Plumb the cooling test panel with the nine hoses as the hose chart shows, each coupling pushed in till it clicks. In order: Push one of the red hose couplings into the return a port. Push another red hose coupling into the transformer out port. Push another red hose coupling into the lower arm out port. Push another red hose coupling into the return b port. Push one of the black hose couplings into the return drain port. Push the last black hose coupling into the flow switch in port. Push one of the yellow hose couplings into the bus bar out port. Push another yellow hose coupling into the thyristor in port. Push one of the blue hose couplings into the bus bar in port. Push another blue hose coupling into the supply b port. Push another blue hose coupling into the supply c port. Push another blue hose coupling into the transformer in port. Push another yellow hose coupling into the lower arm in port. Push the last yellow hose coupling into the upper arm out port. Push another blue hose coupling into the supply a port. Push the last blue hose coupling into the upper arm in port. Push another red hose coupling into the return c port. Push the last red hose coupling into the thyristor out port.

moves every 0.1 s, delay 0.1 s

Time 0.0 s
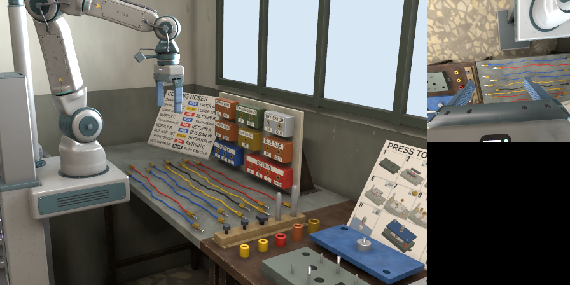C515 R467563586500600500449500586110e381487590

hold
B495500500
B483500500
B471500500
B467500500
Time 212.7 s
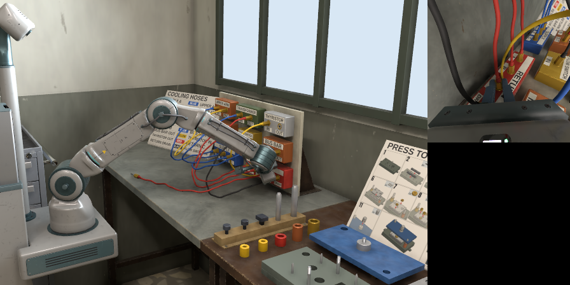C515 R548636653513552584466422553015e460570608

R499498500
hold
R499499500497499502514
R499499500497499502511
R499497499
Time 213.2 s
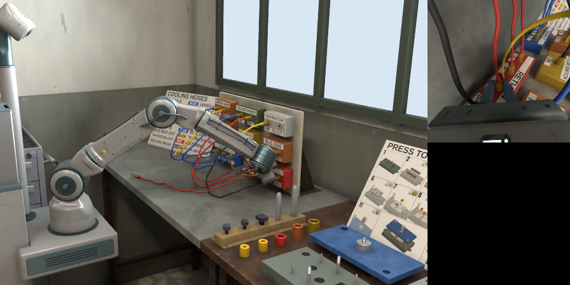C515 R548637653513553584467423554029e460570608

R495491489
R489485477
R484482468
R479484466
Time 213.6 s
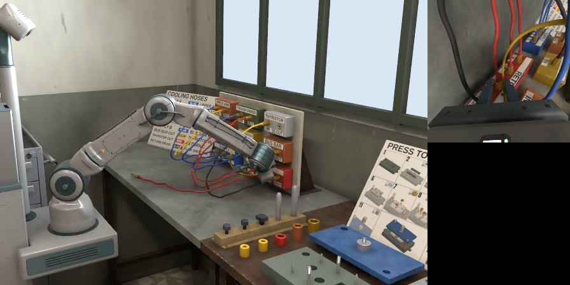C515 R546634649513553583467423555026e458567606

R473486465
R467487464e479478489
R464488462e477478490
R463487463
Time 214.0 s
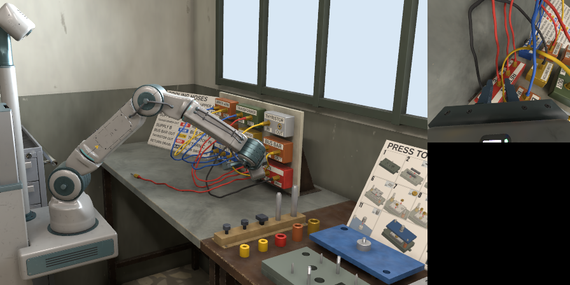C515 R535628634512555583467423555026e450558601

R464483462498500500500
R465480463497500501500
R463476467497499501500
R461473474497498501500
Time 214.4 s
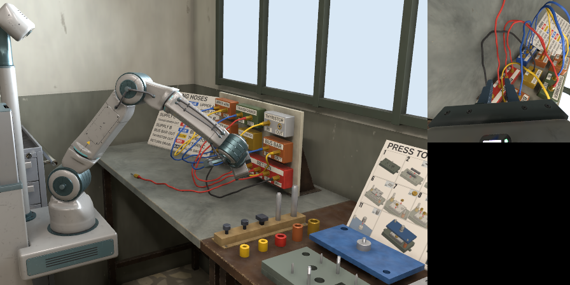C515 R520621619513556582468425557026e439549597

R457469487496496500500
R454468499496494499500
R452468507497493498500
R452468510497492498500
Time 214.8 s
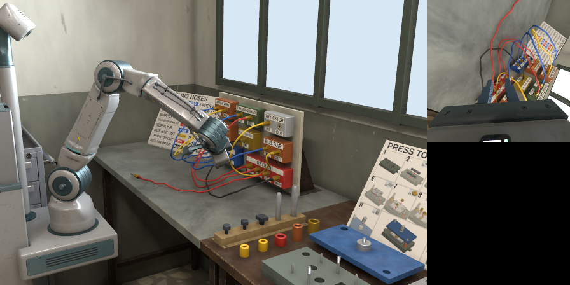C515 R503609612510560579465427559026e423539597

R453467511497492499500
R453467511497491499500
R453468511497491498500
R453468512497491498500
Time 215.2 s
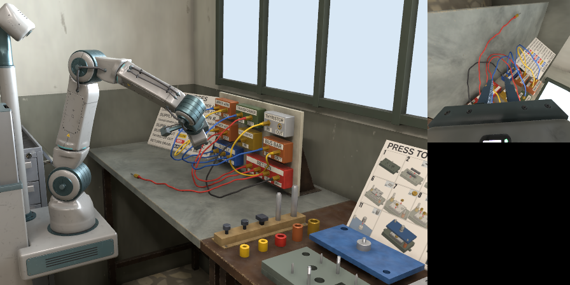C515 R484596616503563577457431558026e403533599

R452470515497490497500
R452474517497488496500
R454481521496485495500
R458489524495483495500
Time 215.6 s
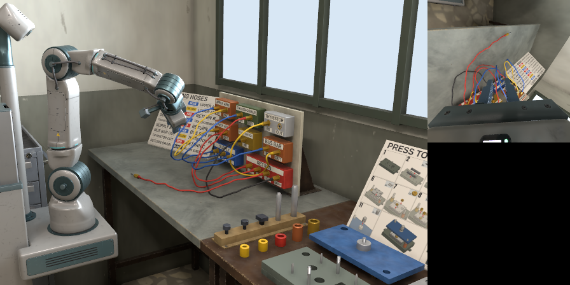C515 R464584622496567575446436554026e383530601

R464498526495482494500
R471504526496482493500
R477509526497482493500
R482513525497482493500
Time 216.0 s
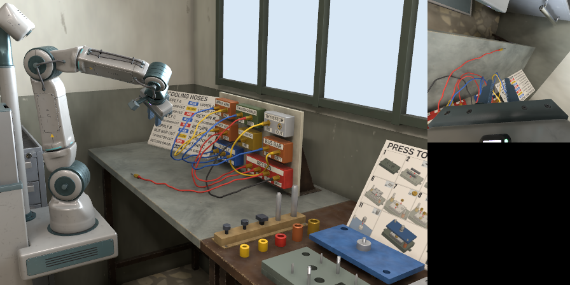C515 R449582632485572567428445543026e371531601

R485517525497482493500
R487519525498482492500
R490522525499482492500
R492523525499482492500
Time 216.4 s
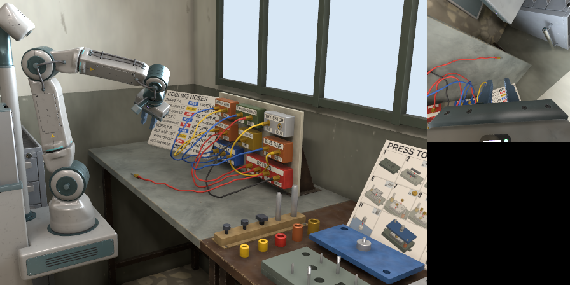C515 R442589643476577559414455524026e369531600

R493524526499482492500
R493523526500482491500
R493524525501482491500
R493524525501482492500
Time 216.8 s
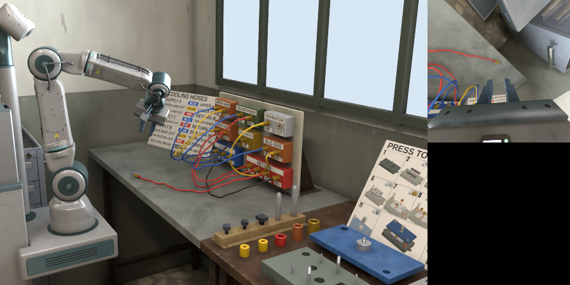C515 R439598654471581551406466501026e373531601

R494524525502483492500
R494524526502483492500
R493523526503482492500
R494523526503482492500
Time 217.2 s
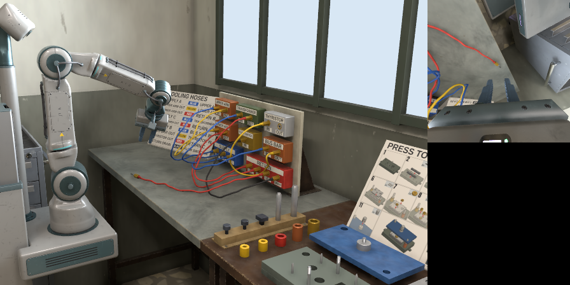C515 R436609664468583545406477476026e379530603

R494524525504483493500
R493524526504483493500
R492526526505482493500
R490528527505482493500
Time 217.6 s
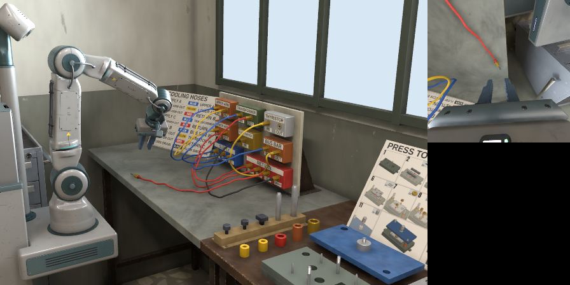C515 R433619675466585541413488452026e388531607

R488532524505485495500
R485534521504488496500
R483534514503493497500
R482531509
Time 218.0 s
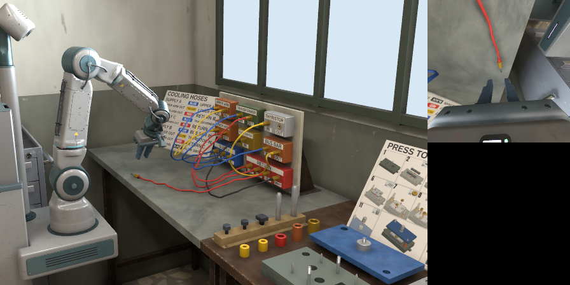C515 R428632685464585538426498433026e397532613

R488519503
R496507501
hold
hold
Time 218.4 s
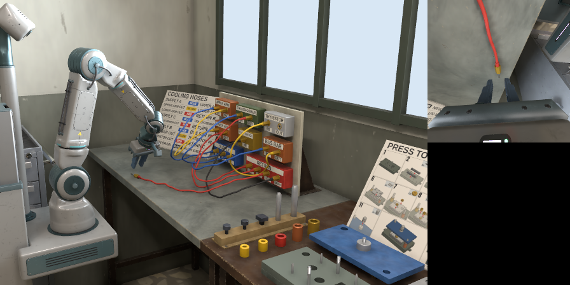C515 R423640688464585539427500431026e400533616

hold
R500510500
R499520500500499501500
R499522500
R500518500
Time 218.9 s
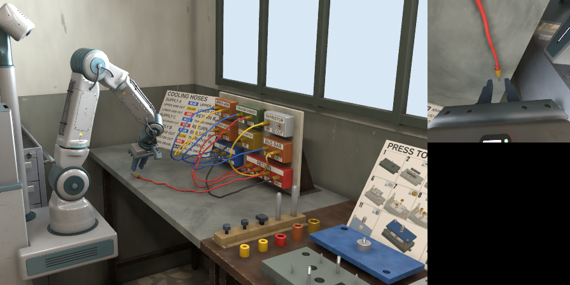C515 R423644688463585538428500431026e403534618

R500515500
R500513500
R500508500
hold
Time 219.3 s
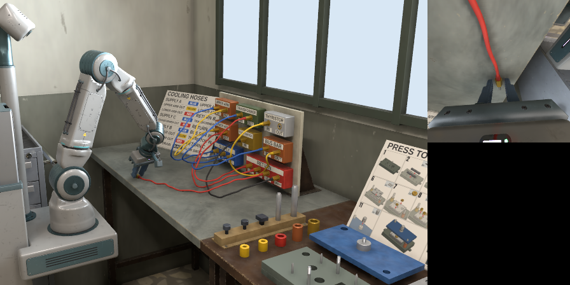C515 R423651688463585538428499431026e408535621

hold
R500501500500500500474
hold
hold
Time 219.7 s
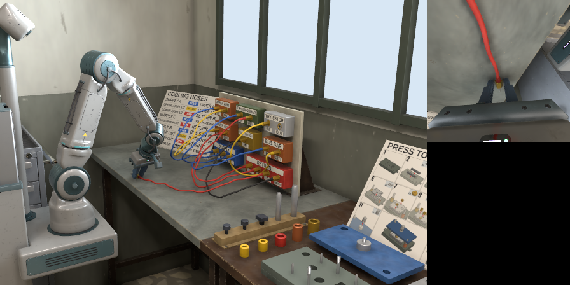C515 R423652688463585539428500431015e408536621

hold
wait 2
R500484499499500500500
R501467498499501500500
R508456492500505500500
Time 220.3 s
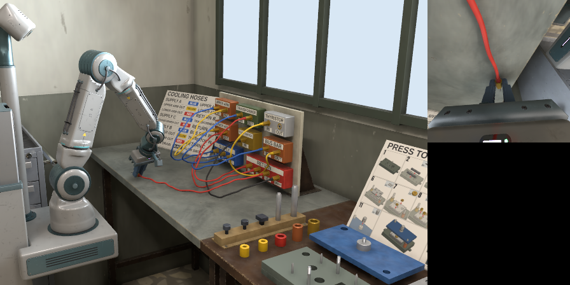C515 R424647688463585538428500431015e407535620

R516457484500510500500
R524459477500516500500
R524464475500517500500
R516478483500511500500
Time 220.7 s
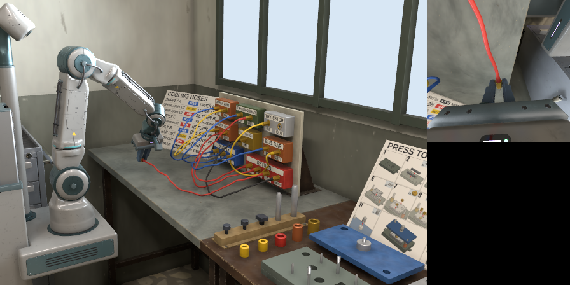C515 R429632682469585543419500441015e393531610

R507492494
hold
hold
R500500500500501500500
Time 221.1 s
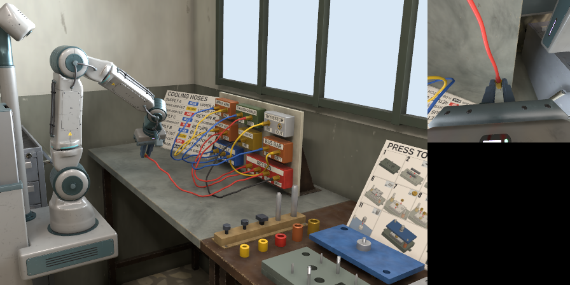C515 R433626678473585546414500449015e388531607

hold
hold
R502497498500501500500
R512485488500508500500
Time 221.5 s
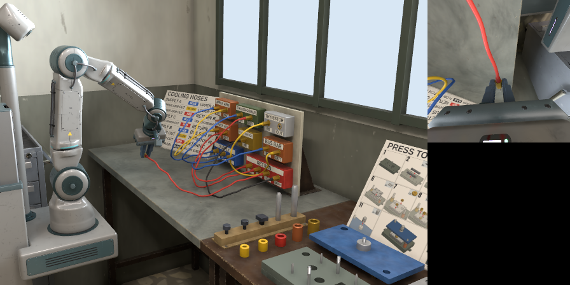C515 R434626678474585546413500450015e388531607

R523471477500515500500
R528463471500519500500
R530463471500520500500
R531465472500520500500
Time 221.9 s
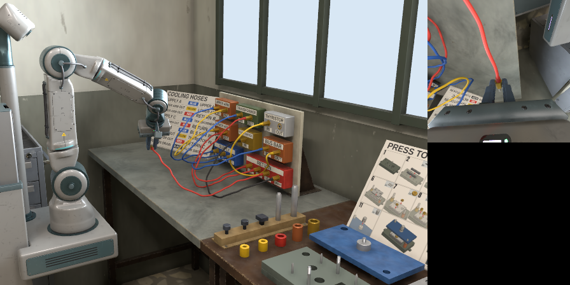C515 R443614668484585551405500470015e381530603

R532467472500519500500
R535469473499519500500
R537471474499520500500
R539474475500520500500
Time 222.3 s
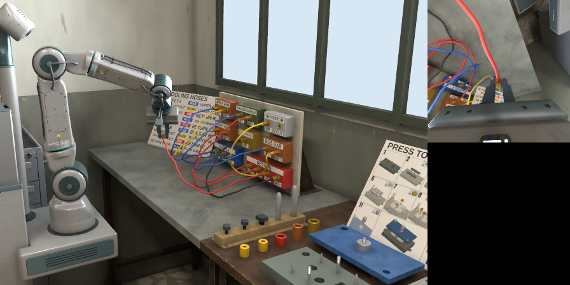C515 R456601657498585553400500497015e375531601

R541476476500520500500
R543479477500520500500
R545481478500520500500
R547484479500520499500
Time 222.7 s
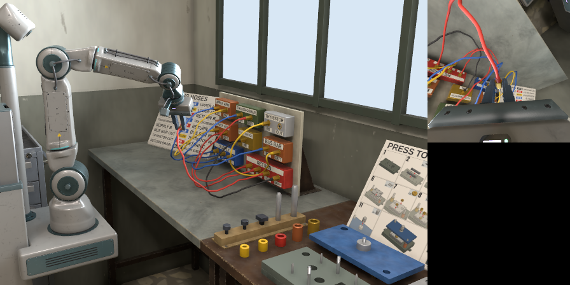C515 R474591647513585551403499526015e379530602

R549486480500520499500
R551488481500520499500
R552490482500520500500
R553491483500520500500
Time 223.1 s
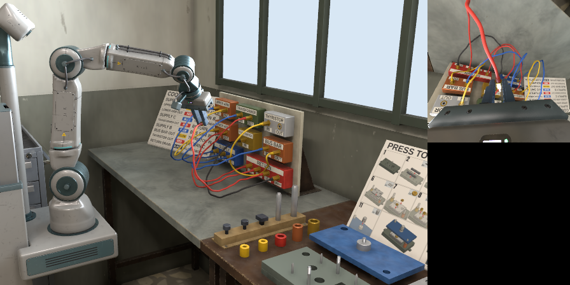C515 R494585639527585546415499552015e389531603

R553491482500520499500
R553491482500520499500
R552493483500519499500
R551497487500517500500
